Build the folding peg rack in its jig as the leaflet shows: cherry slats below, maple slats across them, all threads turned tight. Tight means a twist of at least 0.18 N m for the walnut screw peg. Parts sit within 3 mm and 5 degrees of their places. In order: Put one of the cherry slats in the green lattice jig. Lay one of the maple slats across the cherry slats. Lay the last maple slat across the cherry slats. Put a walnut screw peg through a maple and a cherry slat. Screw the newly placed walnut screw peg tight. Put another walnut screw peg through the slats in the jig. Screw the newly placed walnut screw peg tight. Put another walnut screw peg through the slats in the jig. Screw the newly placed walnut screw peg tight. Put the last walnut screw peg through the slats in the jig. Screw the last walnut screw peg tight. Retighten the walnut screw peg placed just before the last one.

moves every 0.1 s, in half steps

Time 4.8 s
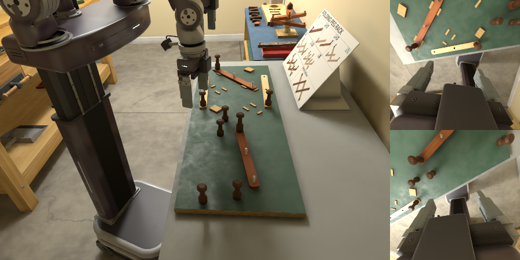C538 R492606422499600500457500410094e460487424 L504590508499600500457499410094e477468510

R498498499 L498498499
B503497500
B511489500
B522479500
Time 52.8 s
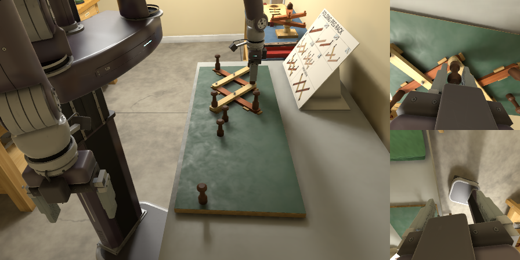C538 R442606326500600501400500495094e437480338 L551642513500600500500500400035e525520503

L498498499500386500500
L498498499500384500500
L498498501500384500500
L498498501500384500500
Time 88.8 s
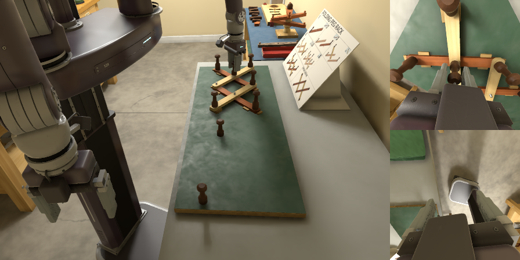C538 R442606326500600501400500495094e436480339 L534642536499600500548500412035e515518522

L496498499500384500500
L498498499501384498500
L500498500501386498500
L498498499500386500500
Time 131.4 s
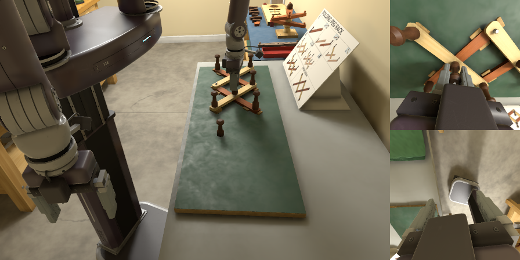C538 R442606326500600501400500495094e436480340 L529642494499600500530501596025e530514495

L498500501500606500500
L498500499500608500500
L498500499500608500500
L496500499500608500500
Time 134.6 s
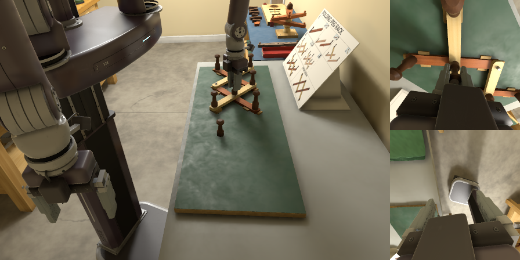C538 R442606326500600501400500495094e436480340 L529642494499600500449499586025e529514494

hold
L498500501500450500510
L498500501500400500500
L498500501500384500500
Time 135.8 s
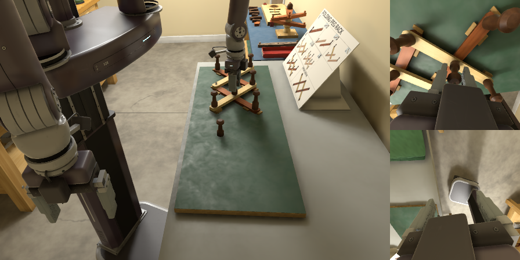C538 R442606326500600501400500495094e436480340 L529642494499600500456499410035e528514494

L498498499500386500500
L498500499500384500500
L498500499500384500500
L498498501500384500500
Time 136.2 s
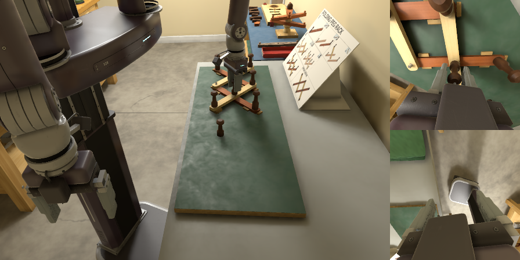C538 R442606326500600501400500495094e436480340 L529642494499600500551500414035e528515494

Re499500502 L498498501500384500500e505498504
L498498501500384500500
L498498501500384500500
L500498500501384498500
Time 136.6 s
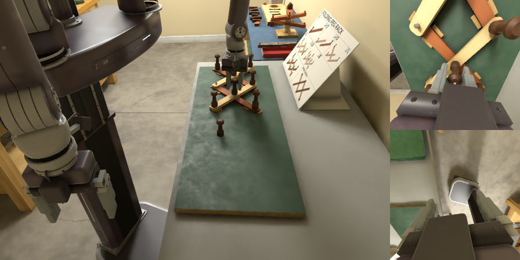C538 R442606326500600501400500495094e436480340 L529642494499600500599501486035e529514494

L500498500501384498500
L498498499500384500500
L498498501500384500500
L498500501500386500500
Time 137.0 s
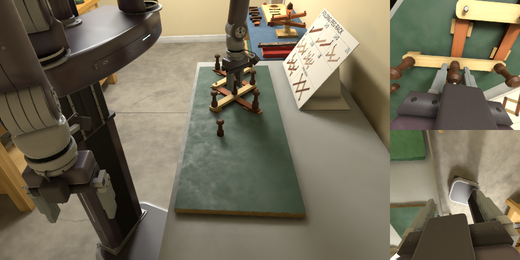C538 R442606326500600501400500495094e436480340 L529642494499600500574501568035e528514494

L498498499500386500500
L498498499500384500500
L500498500500392500500
L498498499500434500500
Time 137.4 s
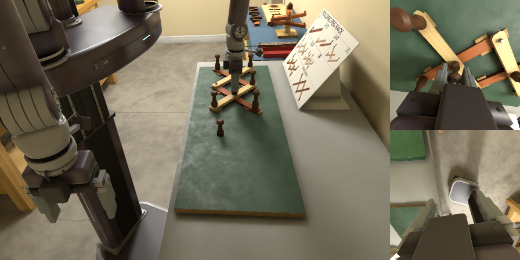C538 R442606326500600501400500495094e436480340 L530642494499600499502501600035e528514494

L498498499501476498500
hold
hold
L498498501500550500465
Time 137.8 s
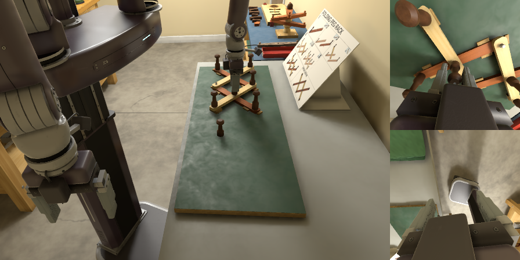C538 R442606326500600501400500495094e436480340 L529642494500600500503500600035e528514494

L498500501500598500500
L499500502500616500500
L498500499500618500500
L498500499500616500500
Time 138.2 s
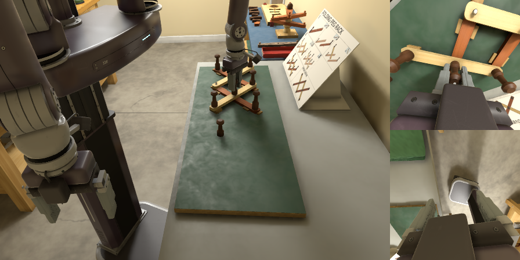C538 R442606326500600501400500495094e436480340 L529642494499600500571500570026e528514494

L498500499500616500500
L498500499500616500500
L498500499500616500500
L498500501500616500500
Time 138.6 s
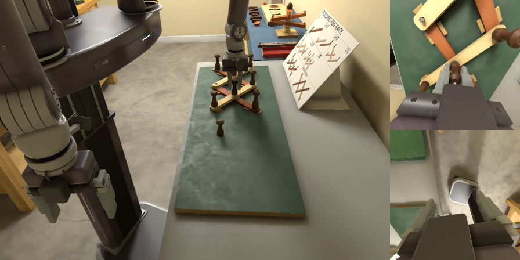C538 R442606326500600501400500495094e436480340 L530642494500600500598500479026e527514494

L498500501500616500500
L498500499500616500500
L498500499500616500500
L498500499500616500500
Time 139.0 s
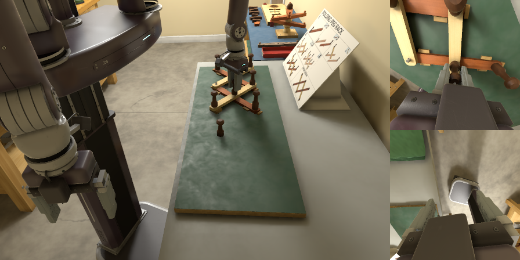C538 R442606326500600501400500495094e436480340 L530642494500600500545500411026e527514494

L498500501500614500500
L498500501500614500500
L498500501500616500500
L498500501500616500500
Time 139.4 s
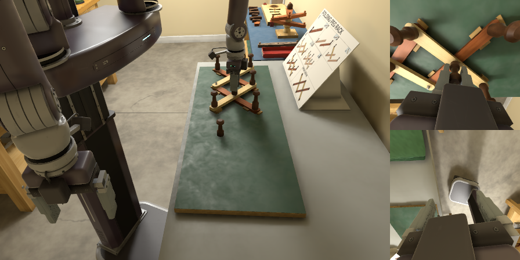C538 R442606326500600501400500495094e436480340 L530642494499600500459499409026e526515494

L498500501500616500500
L498500501500616500500
L498500501500616500500
L498500501500616500500
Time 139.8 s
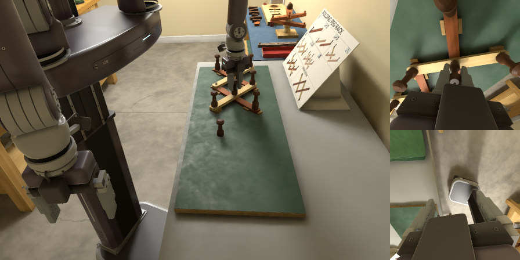C538 R442606326500600501400500495094e436480340 L530642494499600499403499474026e524515493

L498500501501616498500
L498500501501614498500
L499500502500614500500
L499500502500614500500e501502498
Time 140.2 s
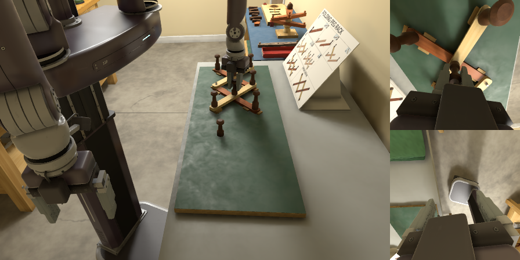C538 R442606326500600501400500495094e436480340 L530642494499600500419499558026e522515492

L499500502500608500500e499502498
L499500502500566500500e499502498
L498500501500522500500e560496517
Le560496517
